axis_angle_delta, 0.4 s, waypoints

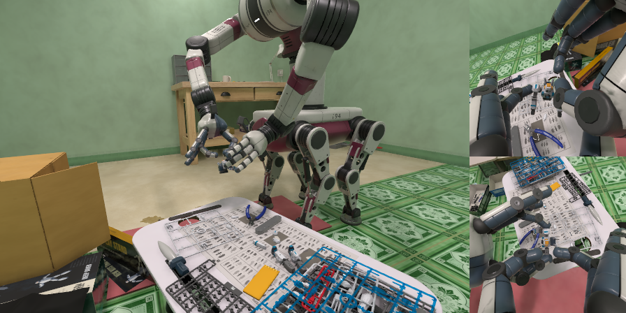R 556 241 444, 1 67 -74, 100 -6 -4, 15, tips 0 -17 129, 23 99 132, 0 16 130, -23 99 132. L 548 260 423, 89 8 -45, -8 -94 -33, 46, tips 0 33 145, 23 -85 143, 0 -31 147, -23 -81 144. Camera 788 868 608, -39 -89 -24, -91 41 -3

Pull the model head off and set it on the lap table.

right position: -0.2 1.7 -1.7; rotation: -0.79 -0.27 0.55 3.7; gripper: 1.4; thumb: 0.0 0.0 0.0; index: 0.0 0.4 -0.4; middle: 0.0 0.0 0.0; ring: 0.0 0.4 -0.4
left position: 0.0 0.0 0.0; gripper: 3.2; thumb: 0.0 -1.4 -0.3; index: 0.0 0.0 0.0; middle: 0.0 2.0 -0.5; ring: 0.0 0.0 0.0
